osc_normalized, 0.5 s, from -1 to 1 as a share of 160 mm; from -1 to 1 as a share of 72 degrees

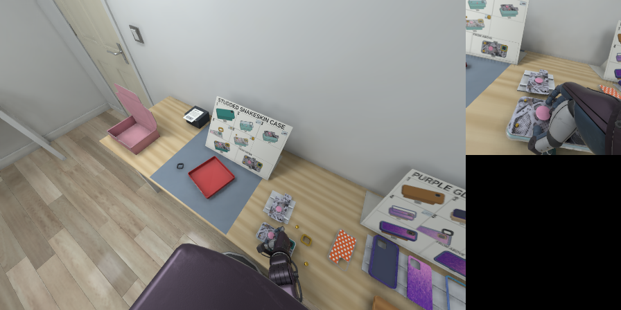R 307 -9 43, 12 45 -88, 97 -26 0, 28, tips 14 11 91, 13 67 91, 6 37 62, -9 34 56, -18 33 50. Base. Camera 109 40 771, 49 34 -80, 56 -83 0

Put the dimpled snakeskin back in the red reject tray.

[0.000, 0.000, 0.000, 0.000, 0.000, 0.000, 0.55, 0.000, 0.016, 0.000, 0.009, -0.044, 0.000, 0.000, 0.000, 0.000, 0.000, 0.000, 0.000, 0.000, 0.000, 0.000, 0.000, 0.000, 0.000]
